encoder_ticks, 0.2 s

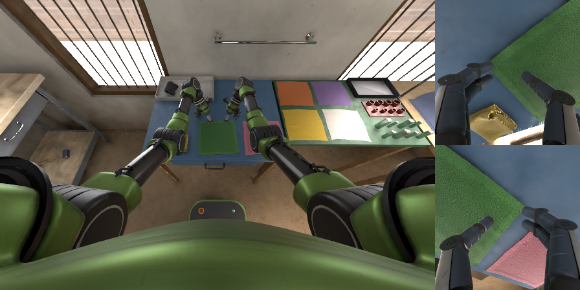R joints -8 44 45 33 -110 61, 665 -89 817, 2 -2 -100, 67 -74 3, 44, tips 0 -31 145, 12 30 147, -12 30 147. L joints -8 42 48 34 -109 64, 661 89 817, 2 2 -100, -64 -77 -3, 44, tips 0 31 145, 12 -30 146, -12 -30 147. Torso joints 589. Base. Head 0 63. Camera 99 3 1575, 45 0 -89, 0 -100 0
1962,2552,2555,2421,800,2739,44,0,-31,145,12,30,147,-12,30,147,1960,2530,2595,2433,803,2773,44,0,31,145,12,-30,146,-12,-30,147,589,0,0,2048,2049,2766

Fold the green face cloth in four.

1960,2553,2545,2419,808,2736,43,0,-31,145,12,31,147,-12,30,147,1962,2530,2588,2432,808,2766,44,0,31,145,12,-30,147,-12,-30,147,589,0,0,2048,2050,2765
